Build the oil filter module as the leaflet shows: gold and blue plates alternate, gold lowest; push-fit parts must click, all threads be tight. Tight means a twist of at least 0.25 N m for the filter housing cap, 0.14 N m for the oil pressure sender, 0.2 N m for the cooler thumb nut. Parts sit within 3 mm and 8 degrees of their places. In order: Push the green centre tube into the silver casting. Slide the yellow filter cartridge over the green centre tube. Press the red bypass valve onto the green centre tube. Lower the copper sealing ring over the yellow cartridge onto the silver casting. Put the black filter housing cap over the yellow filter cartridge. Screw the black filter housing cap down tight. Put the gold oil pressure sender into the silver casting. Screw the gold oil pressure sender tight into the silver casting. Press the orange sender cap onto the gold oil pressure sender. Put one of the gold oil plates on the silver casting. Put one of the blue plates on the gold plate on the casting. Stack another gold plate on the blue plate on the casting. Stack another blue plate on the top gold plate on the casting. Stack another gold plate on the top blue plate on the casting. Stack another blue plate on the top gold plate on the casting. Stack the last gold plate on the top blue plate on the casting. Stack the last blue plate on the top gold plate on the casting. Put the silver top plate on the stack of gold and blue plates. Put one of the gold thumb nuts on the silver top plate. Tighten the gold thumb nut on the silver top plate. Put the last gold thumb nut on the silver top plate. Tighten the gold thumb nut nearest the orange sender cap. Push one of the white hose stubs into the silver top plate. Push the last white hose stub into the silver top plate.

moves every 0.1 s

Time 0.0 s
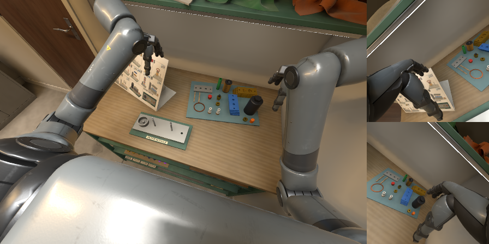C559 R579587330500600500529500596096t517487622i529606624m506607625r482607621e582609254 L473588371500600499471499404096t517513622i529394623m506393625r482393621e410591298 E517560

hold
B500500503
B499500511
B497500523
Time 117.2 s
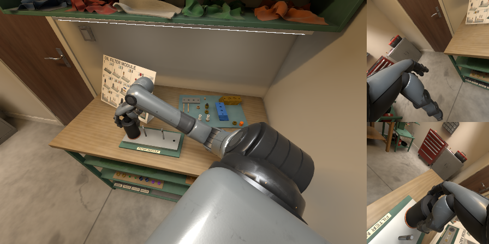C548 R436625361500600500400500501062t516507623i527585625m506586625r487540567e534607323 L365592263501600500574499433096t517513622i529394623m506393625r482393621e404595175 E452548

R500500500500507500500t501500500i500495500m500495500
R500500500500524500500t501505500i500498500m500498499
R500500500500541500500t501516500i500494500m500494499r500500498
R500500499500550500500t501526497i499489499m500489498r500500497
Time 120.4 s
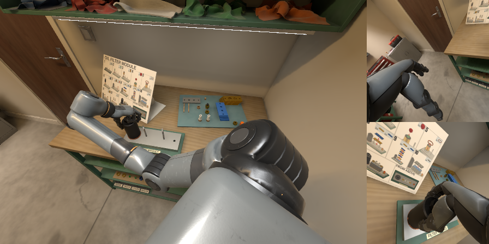C548 R436625363499600501575500566057t514509623i527580625m506584624r486543557e485603292 L366592263501600500574499433096t517513622i529394623m506393625r482393621e405595175 E452548

R503498497t500507500i500498500m500496500
R503493497t500499500i500501500m500501500e495496497 L502499498
R503492497t500499500i500501500
R501494497t499499500i500502500m500502500 L501499498
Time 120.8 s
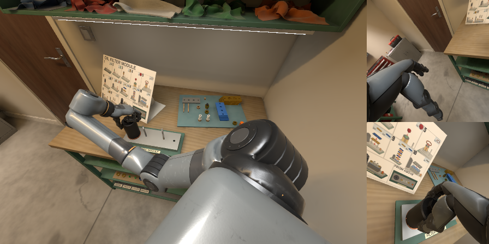C548 R436624362500600500576500565061t515506623i527582625m506585624r486543557e484602292 L366592263501600500574499433096t517513622i529394623m506393625r482393621e404595175 E452548

Rt500499500i500502500m500503500
Rt500496500i501506500m500506500r500500502 L499500499
R499501500t501493500i501512500m500509500r500499505
Rt502495500i501509500m500505500r500497507
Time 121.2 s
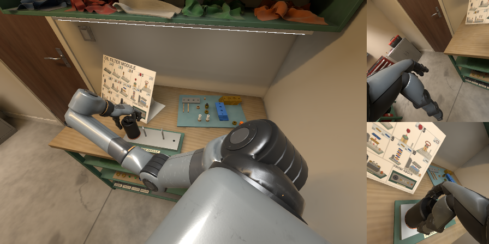C548 R436623362500600500576500565072t515502624i527589625m506592625r487543559e483602292 L365592263501600500574499433096t517513622i529394623m506393625r482393621e404595175 E452548

Ri500504500r500498506
R500498500500497500500t501501500i500498500m500498500r500499504
R500497500500491500500i500498500r500500503e509507504
R501493500500487500500e514510508
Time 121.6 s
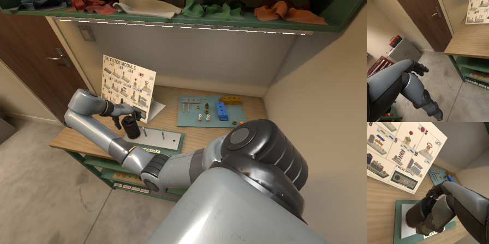C548 R436623362500600500572500570075t516501624i528592625m506593625r487540566e485603293 L365592263501600500574499433096t517513622i529394623m506393625r482393621e404595175 E452548

R501489500500485500500e514509510
R501483500500484500500e512507509
R501478500500484500500e509504508
R500477500500485500500
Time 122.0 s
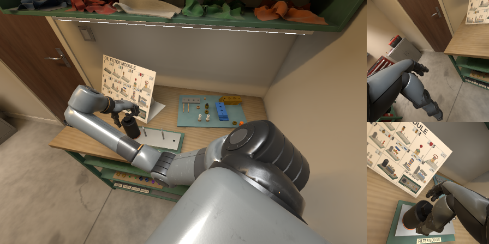C548 R436616362500600500553500585075t516501624i528592625m506592625r487540567e490607296 L365592263501600500574499433096t517513622i529394623m506393625r482393621e404595175 E452548

R499479499500488500500
R500485500500492500500
R500493500
hold
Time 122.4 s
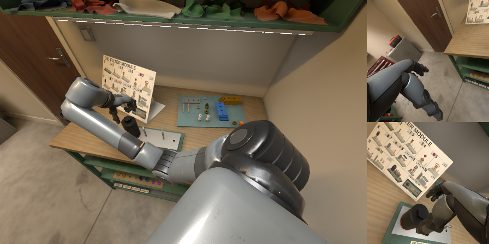C548 R436610362500600500542500591075t516501624i528592625m506592625r487540567e491606298 L365592263501600500574499433096t517513622i529394623m506393625r482393621e404595175 E452548

R500500500
hold
R503498501t500506500i500495500m500494500
R507495504500498500500t500511500i499489500m500489500
R517496510500495500500t500501500i500499500m500499500e513506508
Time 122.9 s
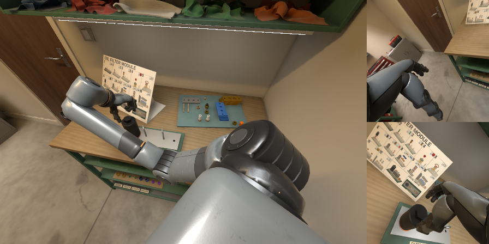C548 R437609362500600500542500591068t517504624i527589625m506589625r487540567e491607298 L365592263501600500574499433096t517513622i529394623m506393625r482393621e404595175 E452548

R530500516500492500500t501508500i500497500m500497500r500500499e525512512
R540504522500490500500t500501500i500498500m500497500r500499500e533516511
R546508525500489500500t500504500m500495500r500500501
R547510526500488500500t500503500i500496500m500496500r500500501
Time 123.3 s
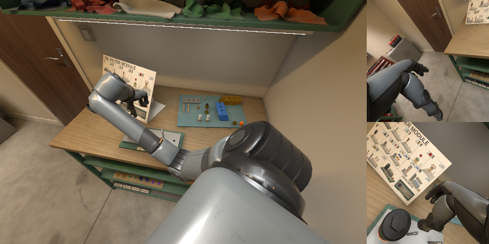C548 R453610371500600500528500596056t517510624i527583625m506583625r487540567e504613302 L365592263501600500574499433096t517513622i529394623m506393625r482393621e404595175 E452548

R547511525500488500500t500509499i500496499m500496499r500500499
R547511525500488500500t500501500i500499500m500499500r500500499e544510507
R547511526501488500500t500504500i500497500m500497500e549507510
R548511527501488500500t500498500i500500501m500501500r500500501e545505506
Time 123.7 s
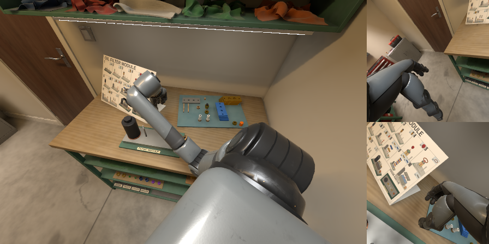C548 R473615383500600500510500600049t517515623i527580625m506580624r487540566e523617305 L365592263501600500574499433096t517513622i529394623m506393625r482393621e404595175 E452548

R548512526500488500500e538503501
R547511525500489500500t500498500i500501500m500501500e534501500
R546511525500489500500
R546511526500488500500
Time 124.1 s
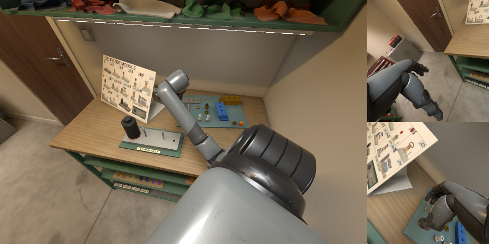C548 R494620394500600500492500600050t517514623i527580625m506580624r487540567e538618306 L365592263501600500574499433096t517513622i529394623m506393625r482393621e404595175 E452548

R547512526501488500500
R548512526501488500500
R548512525500488500500
R547511526500488500500
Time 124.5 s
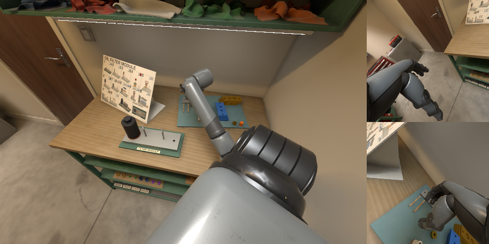C548 R514625405501600500473500596050t517514623i527580625m506580624r487540567e550616307 L365592263501600500574499433096t517513622i529394623m506393625r482393621e404595175 E452548

R546512526501489500500
R544513524501489500500
R541514522501489500500
R533513518500492500500
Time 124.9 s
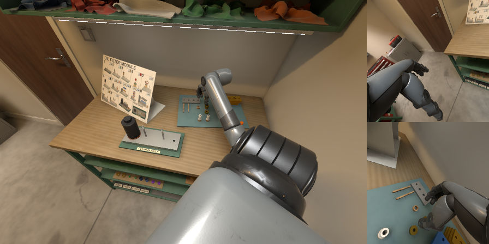C548 R533631416500600500457500590050t517514623i527580625m506580624r487540567e559610311 L365592263501600500574499433096t517513622i529394623m506393625r482393621e404595175 E452548

R522513512500494500500
R512510506501496500500
R505506502
hold
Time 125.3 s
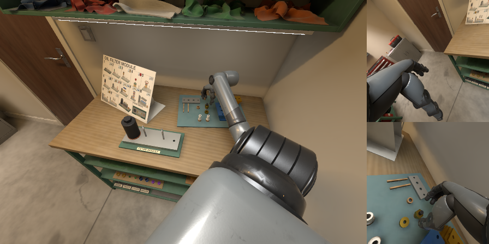C548 R540635419500600500452500587050t517514623i527580625m506580624r487540567e561608313 L365592263501600500574499433096t517513622i529394623m506393625r482393621e404595175 E452548

R499500500500500500500
hold
R500500500
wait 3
R500500499
hold
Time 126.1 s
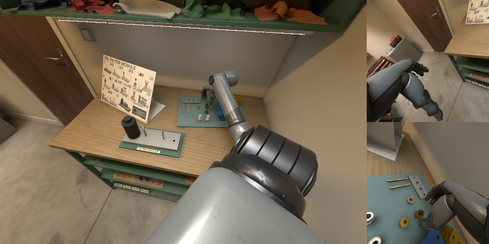C548 R540635419500600500451500587050t517514623i527580625m506580624r487540567e561608313 L365592263501600500574499433096t517513622i529394623m506393625r482393621e404595175 E452548

R501500499
hold
hold
R500505500t500503500i500497500m500497500
